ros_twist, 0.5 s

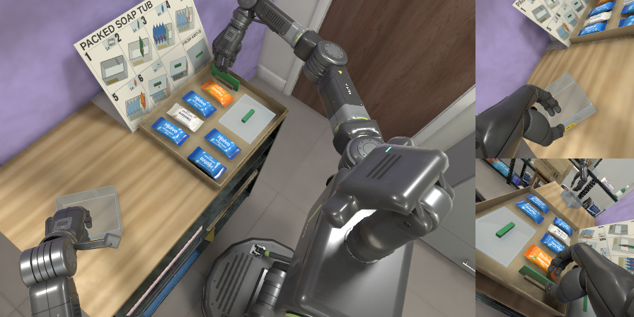R 496 -502 927, 0 1 -100, 19 98 1, 18, tips 15 30 124, 24 62 125, 6 63 125, -10 40 66, -21 39 60. L 555 167 931, 0 0 -100, -67 74 0, 21, tips 15 -29 124, 24 -64 125, 6 -66 125, -10 -40 65, -21 -39 59. Base. Camera 232 237 1733, 9 -47 -88, -90 -42 13

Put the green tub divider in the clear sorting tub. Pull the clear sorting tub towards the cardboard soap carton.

right_twist: {linear: {x: 0.000, y: 0.000, z: -0.019}, angular: {x: 0.00, y: 0.00, z: 0.00}}
right_gripper: {position: 0.018}
right_thumb: {thumb_x: 0.000, thumb_y: -0.007, thumb_z: 0.002}
right_index: {index_x: 0.000, index_y: 0.007, index_z: 0.002}
right_middle: {middle_x: 0.002, middle_y: 0.007, middle_z: 0.002}
right_ring: {ring_x: 0.000, ring_y: 0.000, ring_z: 0.003}
right_little: {little_x: 0.000, little_y: 0.000, little_z: 0.002}
left_twist: {linear: {x: 0.000, y: 0.000, z: -0.010}, angular: {x: 0.00, y: 0.00, z: 0.00}}
left_gripper: {position: 0.024}
left_thumb: {thumb_x: 0.000, thumb_y: 0.000, thumb_z: 0.000}
left_index: {index_x: 0.000, index_y: 0.000, index_z: 0.000}
left_middle: {middle_x: 0.000, middle_y: 0.000, middle_z: 0.000}
left_ring: {ring_x: 0.000, ring_y: 0.000, ring_z: 0.000}
left_little: {little_x: 0.000, little_y: 0.000, little_z: 0.000}
cmd_vel: {linear: {x: 0.000, y: 0.000}, angular: {z: 0.000}}
